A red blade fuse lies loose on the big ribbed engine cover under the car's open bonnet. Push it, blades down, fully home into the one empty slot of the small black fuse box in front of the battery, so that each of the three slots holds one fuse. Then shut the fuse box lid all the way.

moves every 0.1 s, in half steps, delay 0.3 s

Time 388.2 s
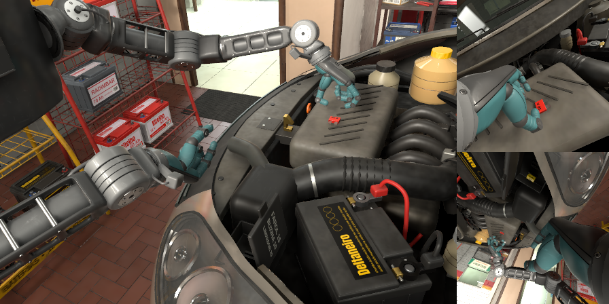C534 R481597400556478580503597524019t515523625i515571625m506544574r490540566e378586305 L563631476495599485413503549028t516482607i516423607m506456574r490460566e458594517

L500520498
L500512500r500499500
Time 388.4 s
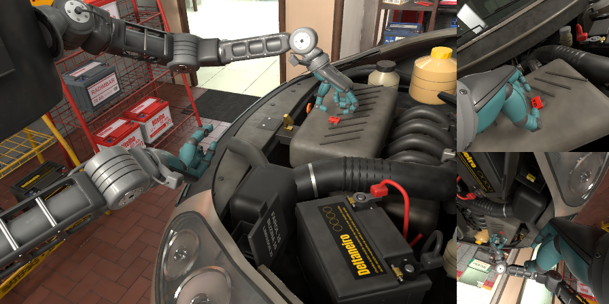C534 R481597400556478580503597524019t515523625i515571625m506544574r490540566e378585305 L562635476495599485412503548025t516481607i516425608m506456574r490460566e457596517

L500504500
hold
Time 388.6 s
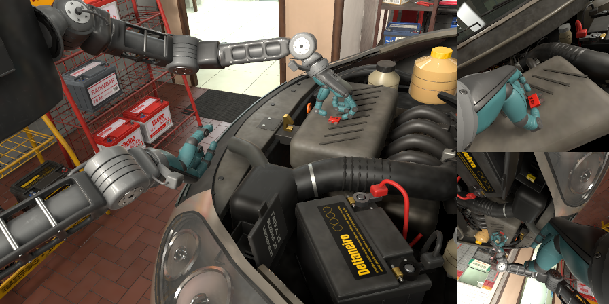C534 R481597400556478580503597524019t515523625i515571625m506544574r490540566e378585305 L562638475495599485412503548026t516481607i516425608m506457574r490460566e457597516

hold
L502500500
